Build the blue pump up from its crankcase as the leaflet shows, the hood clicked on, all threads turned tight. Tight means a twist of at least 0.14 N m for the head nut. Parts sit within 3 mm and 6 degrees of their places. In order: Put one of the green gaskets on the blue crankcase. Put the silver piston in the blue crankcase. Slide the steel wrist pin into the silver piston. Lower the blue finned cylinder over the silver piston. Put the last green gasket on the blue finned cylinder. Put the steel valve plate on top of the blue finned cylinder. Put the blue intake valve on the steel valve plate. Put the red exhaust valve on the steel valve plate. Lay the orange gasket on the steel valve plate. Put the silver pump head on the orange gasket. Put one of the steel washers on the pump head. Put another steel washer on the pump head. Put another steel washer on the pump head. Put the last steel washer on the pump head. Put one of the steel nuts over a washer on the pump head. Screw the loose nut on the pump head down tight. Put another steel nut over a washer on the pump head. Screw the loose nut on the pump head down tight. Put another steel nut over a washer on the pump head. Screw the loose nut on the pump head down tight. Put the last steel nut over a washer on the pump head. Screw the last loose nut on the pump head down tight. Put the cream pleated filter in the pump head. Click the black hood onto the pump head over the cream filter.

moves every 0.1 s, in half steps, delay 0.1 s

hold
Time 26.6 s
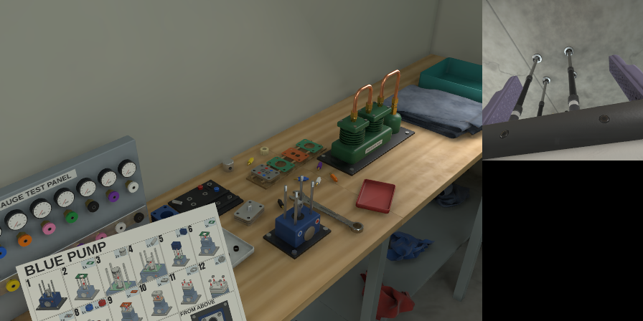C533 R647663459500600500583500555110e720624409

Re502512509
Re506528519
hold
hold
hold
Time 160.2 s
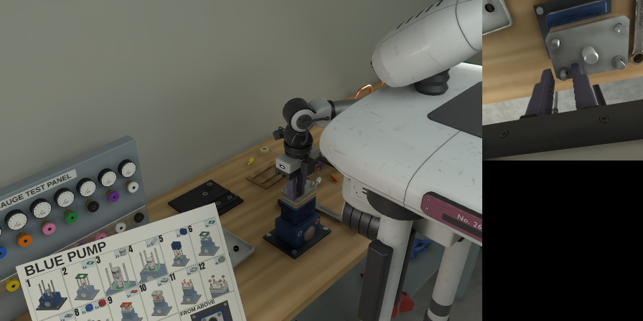C533 R528689501500600500573500569023e618636513

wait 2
R501488502
R499472503
R496448505500504500500
R488432512502508499500
R467430530502512499500e466450507
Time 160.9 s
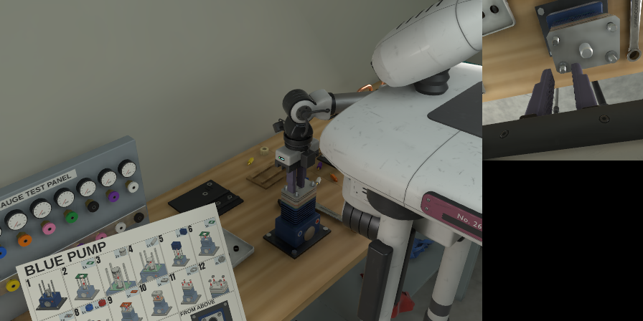C533 R528681501500600500574500567023e618634512

R446444550500514500500e448452518
R430482565500516500500e435468531
R424518571500516500500e427486538
R421544570500516500500e426500541
R423554569500516500500
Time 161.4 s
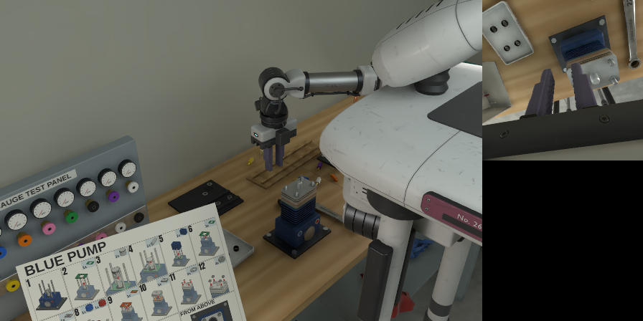C533 R513675515501600500582500558023e605625518

R424560568501516502500
R426564567501516502500
R428566566501516502500
R428566566501516502500
R428566566503516501500
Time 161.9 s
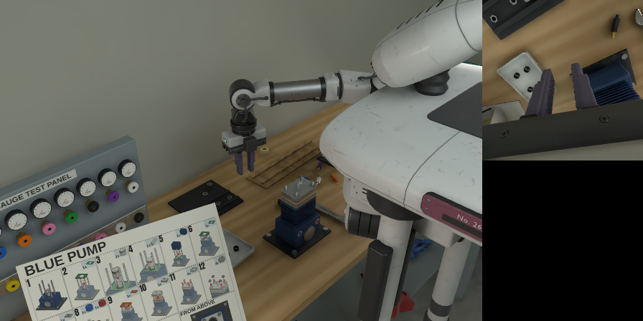C533 R494690532500600499589500545023e586630528

R428568566502516499500
R428568566502516499500
R428568566501516502500
R427566564501516502500
R428566563501516502500
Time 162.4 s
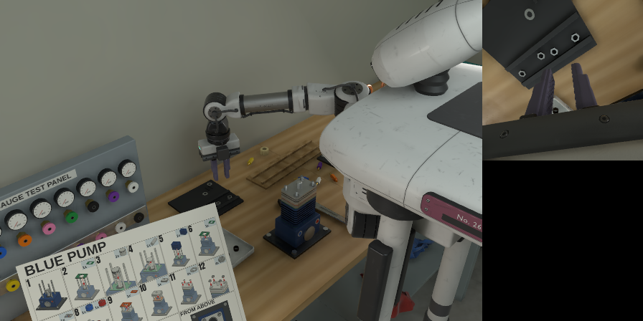C533 R475706548500600500595500532023e567640534

R436560556503514501500
R448554549503512501500
R467544530
R483536515500504500500
R496522505
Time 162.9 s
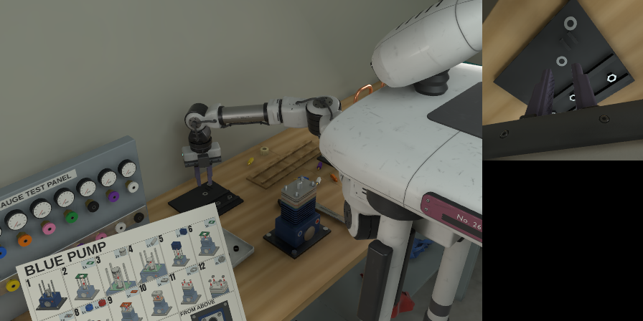C533 R462719560500600500597500523023e549650534

hold
hold
hold
R501508497
R500516496
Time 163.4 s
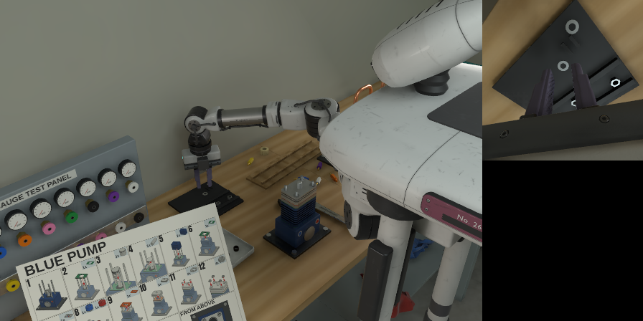C533 R462721560500600500598500522023e549651535

R501528494
R501532497
R501530497
R499520498
R499510498
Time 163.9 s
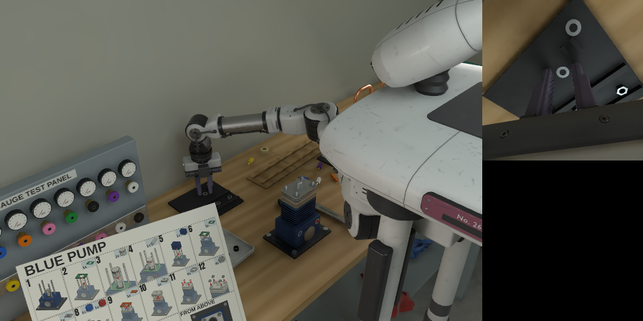C533 R462727559500600500598500522023e549654535

hold
R500502500500500500489
hold
hold
hold
hold
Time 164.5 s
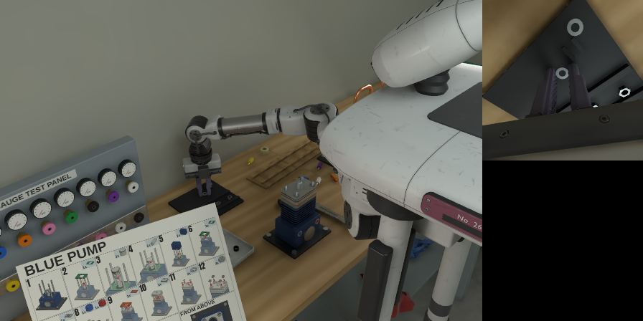C533 R462728559500600500598500522015e548655535

hold
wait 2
R500490500
R503476498
R515458493500502500500
R532448483500504500500
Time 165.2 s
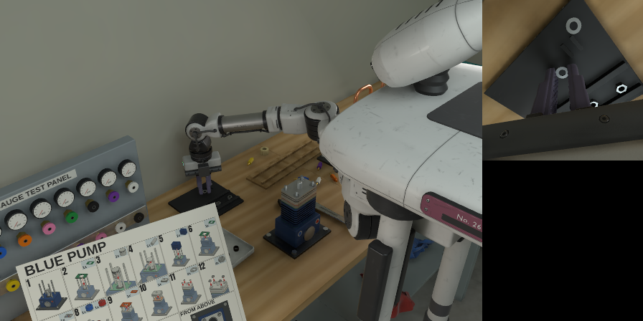C533 R463725559500600500598500522014e549654535

R557444470500506500500
R573444458500508500500
R584446453500510500500
R585446452500510500500
R587444451498508501500
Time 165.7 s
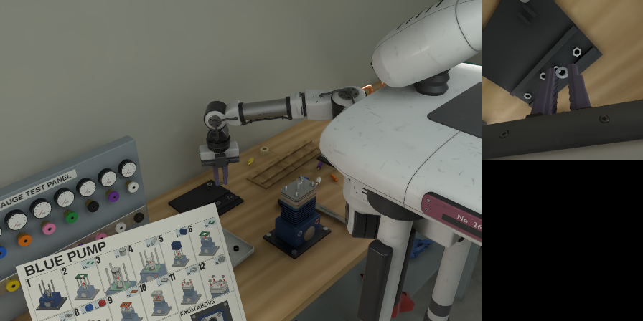C533 R479711550500600501599500516014e565644535

R586444449497508499500
R587444451499508498500e589452469
R585446452499508498500e586454464
R585444452497510499500e588464460
R584444450497510499500e588498464
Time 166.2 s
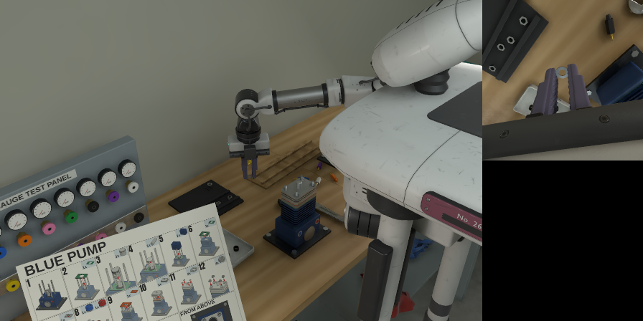C533 R501697537500600501600500509014e588632528

R585444452499508498500e589504461
R585446452500508500500
R585444452500510500500
R585448452497510499500
R577462457497508499500
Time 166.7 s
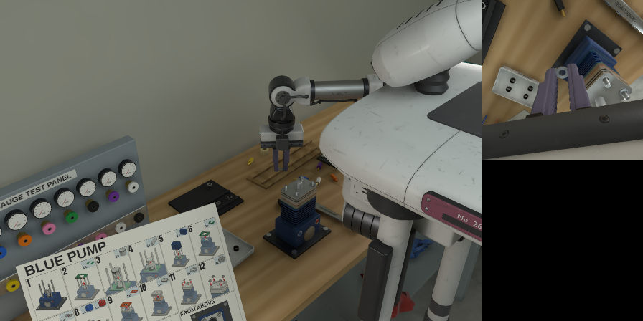C533 R522684525500600501600500501014e611630516

R564482463499506498500
R539502476
R519516488
R505516497
hold
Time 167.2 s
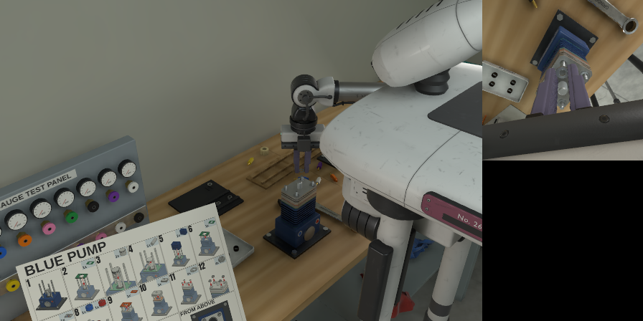C533 R534682518501600500600499497014e623630506

hold
hold
R498504501
R500508500498500501500
R500512500498498501500
R500512500
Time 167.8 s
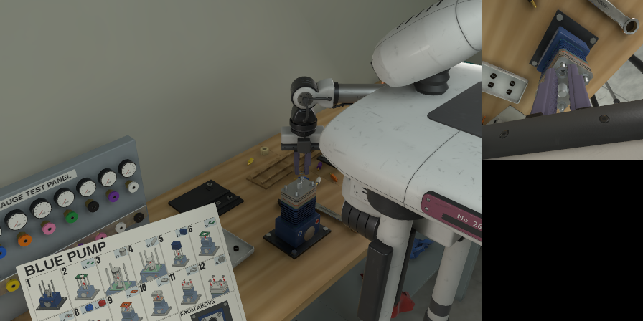C533 R534683518501600500600499497014e623631506

R499512498
R499512498
R500512500
R500512500
R500512500
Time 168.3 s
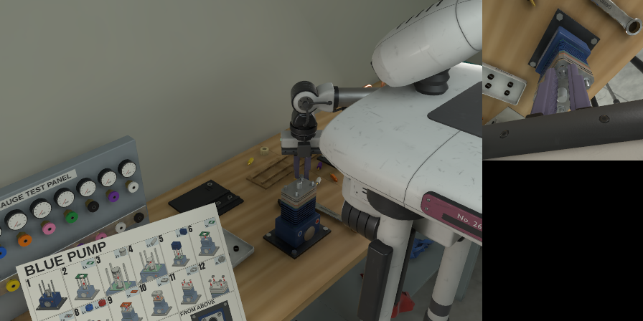C533 R534686518500600499600500498014e623633507

R500512500
R500508500
R500504500
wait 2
R500502500500500500509
hold
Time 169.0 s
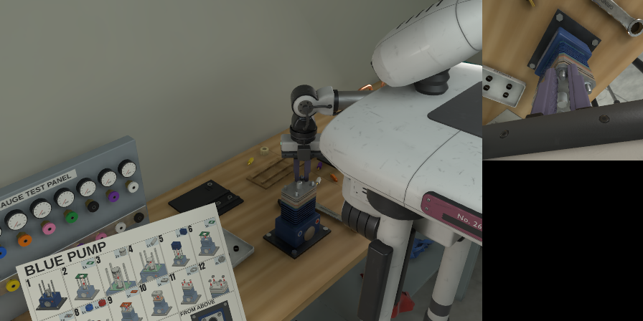C533 R534689518500600500600500498014e624634507

hold
hold
hold
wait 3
R501488502
R499470503
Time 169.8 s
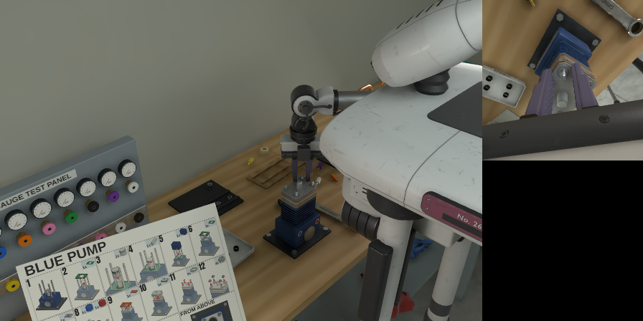C533 R534689518500600500600500498023e624634507

R487448510
R473438521
R446456543e446468534
R425486561e426478551
R412518571e413494561
